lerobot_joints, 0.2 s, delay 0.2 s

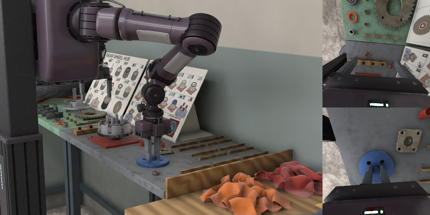R joints 84 54 -123 131 -61 -26 71, 270 -195 24, -1 1 -100, 100 0 -1, 21. L joints 116 86 -127 131 -80 -6 44, 322 335 134, 0 0 -100, 100 1 0, 110. Torso joints 760. Base. Camera -521 -1466 508, 53 82 -21, 84 -54 0
{"right_j1.pos": 84.5, "right_j2.pos": 54.3, "right_j3.pos": -123.5, "right_j4.pos": 130.8, "right_j5.pos": -61.0, "right_j6.pos": -26.1, "right_j7.pos": 70.6, "right_grip.pos": 19, "left_j1.pos": 116.0, "left_j2.pos": 86.1, "left_j3.pos": -126.7, "left_j4.pos": 130.7, "left_j5.pos": -80.4, "left_j6.pos": -5.9, "left_j7.pos": 43.8, "left_grip.pos": 100, "t1.pos": 760.5, "forward.pos": 0.0, "left.pos": 0.0, "turn_left.pos": 0.0}

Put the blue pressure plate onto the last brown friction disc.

{"right_j1.pos": 88.0, "right_j2.pos": 53.5, "right_j3.pos": -120.2, "right_j4.pos": 135.0, "right_j5.pos": -66.7, "right_j6.pos": -22.6, "right_j7.pos": 77.1, "right_grip.pos": 0, "left_j1.pos": 116.0, "left_j2.pos": 86.1, "left_j3.pos": -126.8, "left_j4.pos": 130.6, "left_j5.pos": -80.4, "left_j6.pos": -5.9, "left_j7.pos": 43.8, "left_grip.pos": 100, "t1.pos": 760.5, "forward.pos": -0.2, "left.pos": 0.2, "turn_left.pos": 0.0}
